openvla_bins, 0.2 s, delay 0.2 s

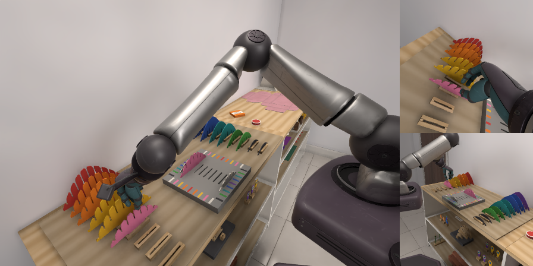R -181 192 541, 1 86 50, -79 -30 53, 13, tips 15 33 124, 24 61 126, 6 61 125, -10 40 66, -22 39 59. Base. Camera 524, -5 -88 -48

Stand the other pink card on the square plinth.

128 129 129 128 128 128 35 128 128 128 128 128 128 128 128 128 128 128 128 128 128 128 128 128 128
